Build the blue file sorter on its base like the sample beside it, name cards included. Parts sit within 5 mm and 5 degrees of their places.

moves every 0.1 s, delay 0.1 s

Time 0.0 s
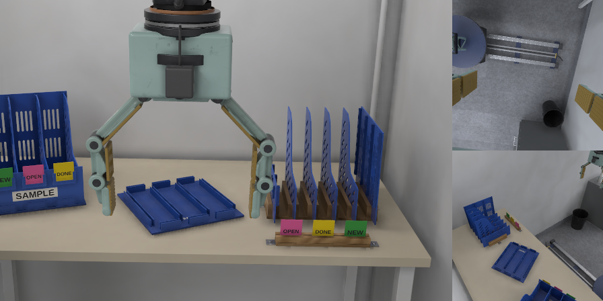C519 R487587443500600500600500501176e396427447

hold
B500498502
B500493508
B500485517
B500477526
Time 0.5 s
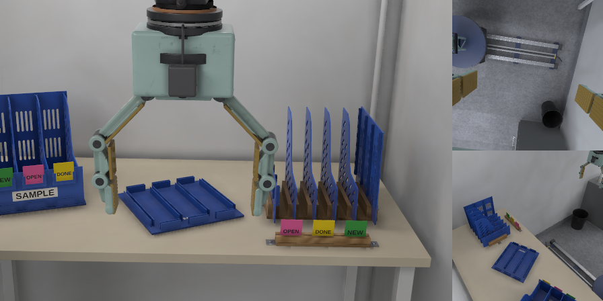C519 R489586445500600500600500503176e397427448

B499470534
B498462542
B497455549
B495449556
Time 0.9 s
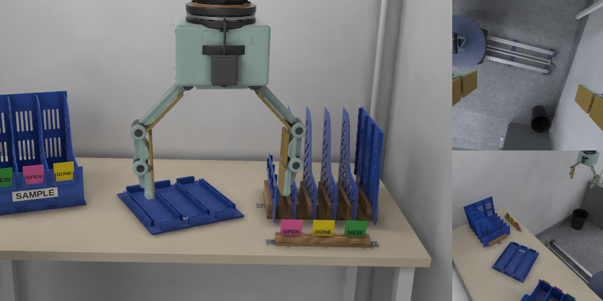C519 R501586462501600500599499513176e408427455

B492443561
B489438567
B485434571
B481431574
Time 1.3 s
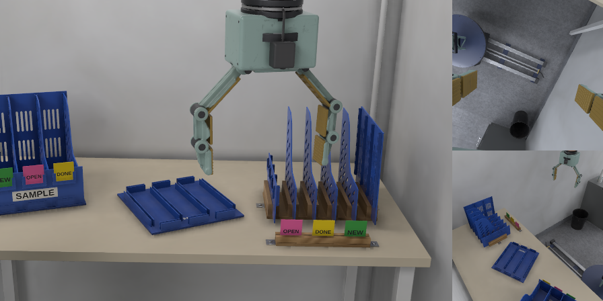C519 R519587491500600499595500530176e428427467

B477430576
B472430577
B468432578
B465434577
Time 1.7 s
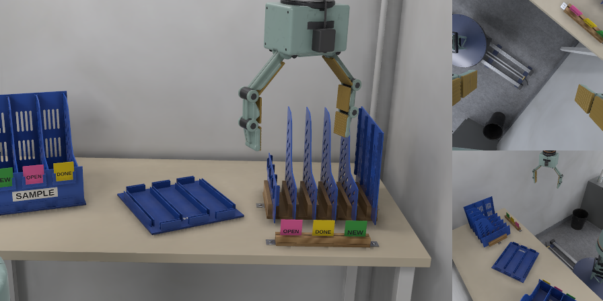C519 R536587524500600499586500550176e451427482

B463438574
B461443572
B461449568
B462454564
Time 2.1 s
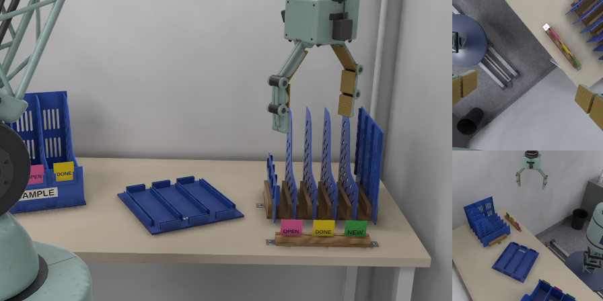C519 R545587552500600499574500567176e472427494

B464461557
B466467551
B470473545
B475479537
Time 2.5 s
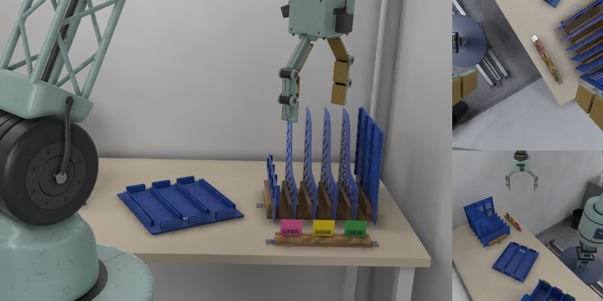C519 R548587571500600499562500578176e485427503

B481485529
B486490520
B492494511
hold
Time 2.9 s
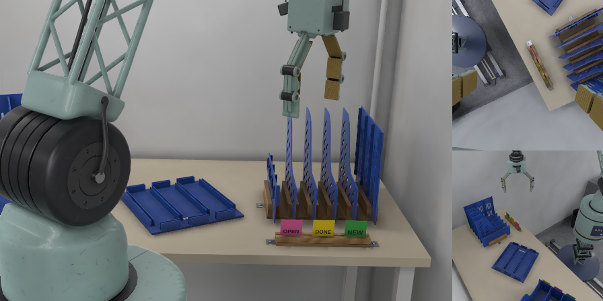C519 R547587578500600499556500583176e491427506

hold
hold
hold
hold
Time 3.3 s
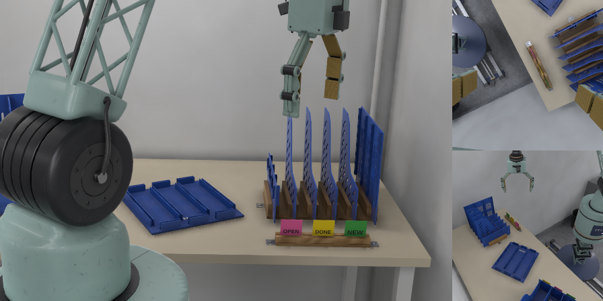C519 R547587579500600500556500583176e492427507

hold
R498504510500504500460
R495510521500509500460
R492516534500515500460
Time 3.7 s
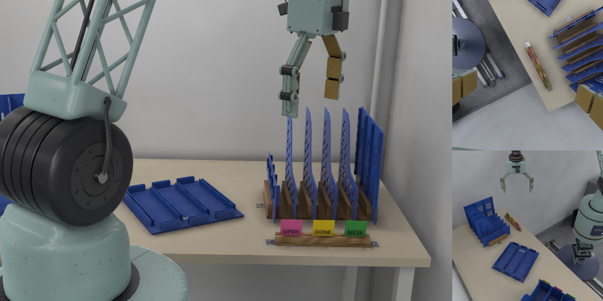C519 R547587581500600500559500581176e492427507

R490518541500519500460
R489519546500520500460
R489521547501520500460
R489520546502520500460
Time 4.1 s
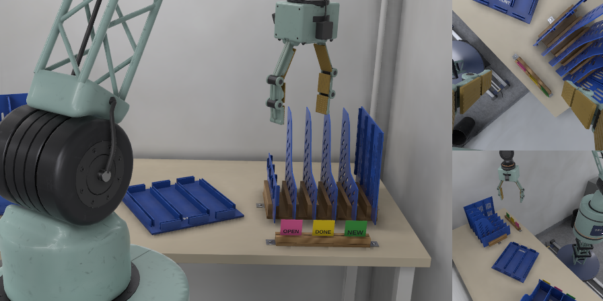C519 R543595598500600498578501562131e494434521

R489520545502520500460
R489520546502520500460
R490521546502520499460
R490520546502520499460
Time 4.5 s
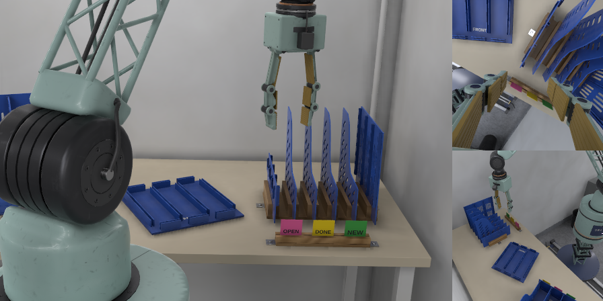C519 R539603617500600498593501537074e495443536

R489520546502520500460
R490522545502519500464
R491523540502517500500
R493524528503512500500
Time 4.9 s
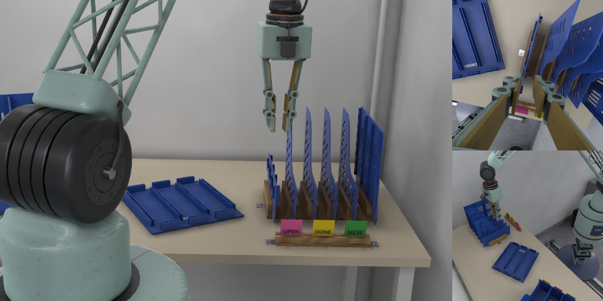C519 R535612635500600498599500510017e495454550

R497522515503507500500
R500513504
R501505501
hold
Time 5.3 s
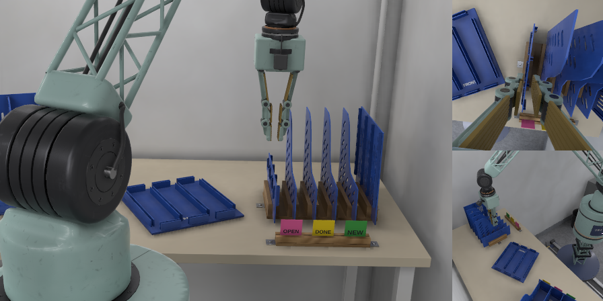C519 R534620641500600499600500501016e496461557

hold
R500511500
R500523500
R500536500
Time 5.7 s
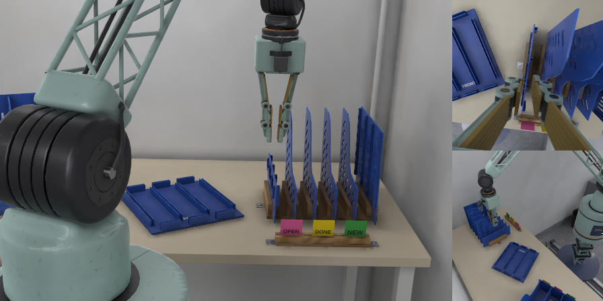C519 R534622641500600500600500501017e496461557

R500539499
R500538499
R500533500
R500527500
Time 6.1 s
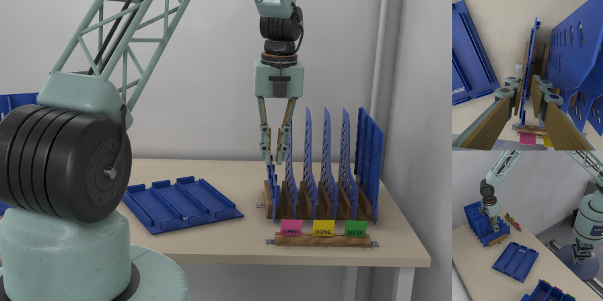C519 R534637641499600500600501501016e499469563

R500522500501500499484
R500514500
hold
hold
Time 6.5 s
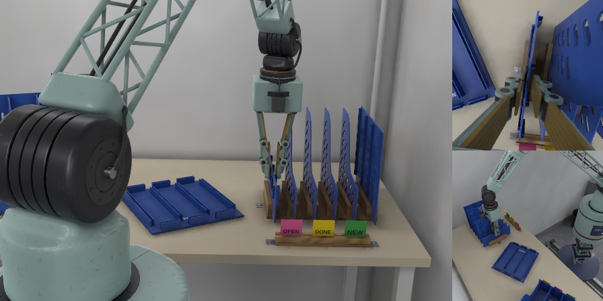C519 R534645641500600500600500501016e501474567

hold
hold
hold
hold
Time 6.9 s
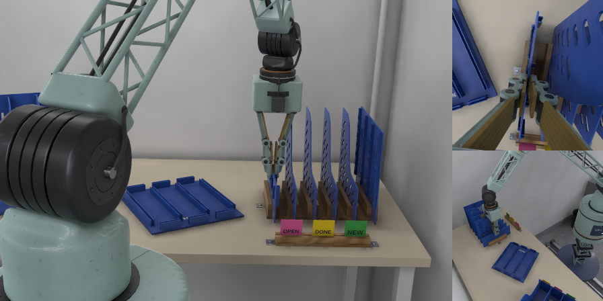C519 R534645641500600500600500501002e501474567

hold
hold
R500498500
R500490500
R500479500
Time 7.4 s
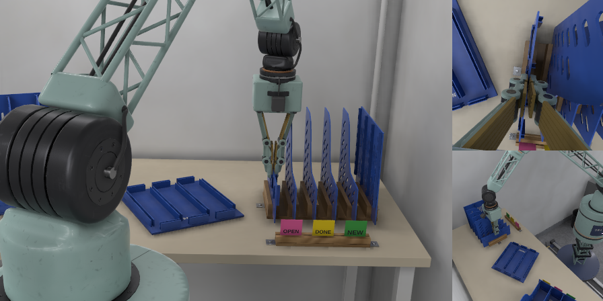C519 R534644641500600500600500501002e501474567

R500464499
R498454498500498500500
R493454495499492500500
R488463492499484500500
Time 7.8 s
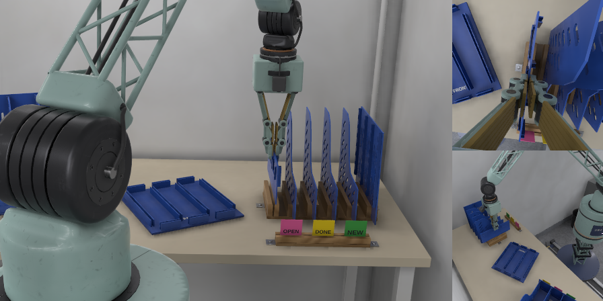C519 R533629640501600501600499503002e498466561

R482481488499477500500
R477493485499472500500
R475501483499469500500
R475504483499469501500
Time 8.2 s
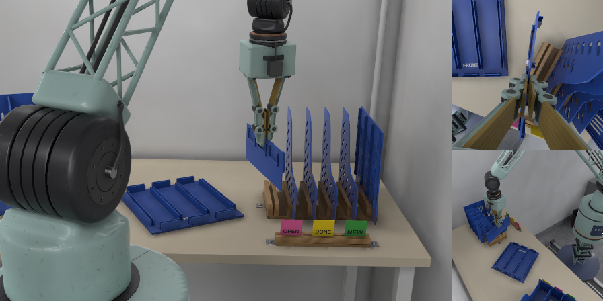C519 R525622635501600501593499537002e492457555

R476505482499469501500
R475505483499469501500
R474504483499469500500
R475505482499469500500
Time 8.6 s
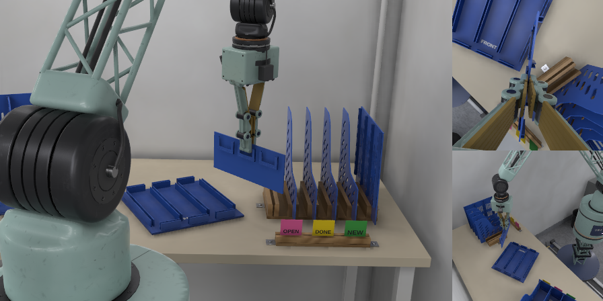C519 R515624628501600501567499574002e487453552

R475506482499469501500
R476505483499469501500
R476504483499469501500
R475505483499469500500
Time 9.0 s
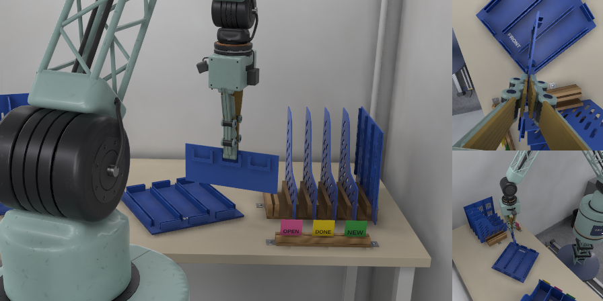C519 R505626621501600501529499596002e482450550

R474505482499469500500
R475505483499469500500
R476504483499469501500
R477506484499470501500
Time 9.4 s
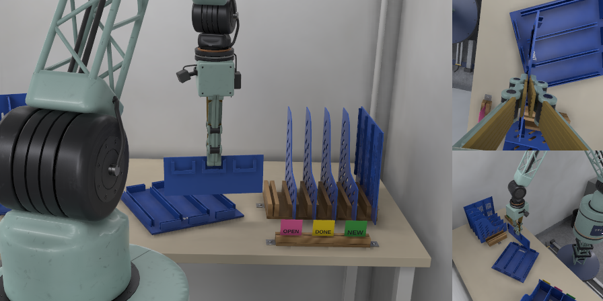C519 R494628614501600501484499599002e476447549

R481512486499476501500
R487519491499484501500
R493521496499492501500
R498518498
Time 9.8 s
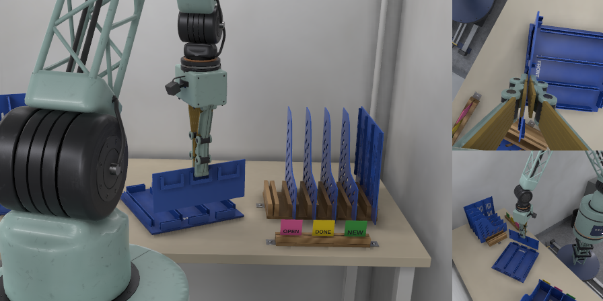C519 R487634609501600500455500589002e472447550

R500509499
R501504500
R500499500500500500500
hold
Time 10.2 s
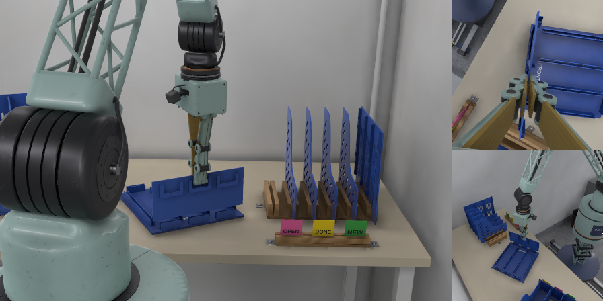C519 R487638609500600500454500589002e473450553

R500500500
R500502500
R499505500
R499507500
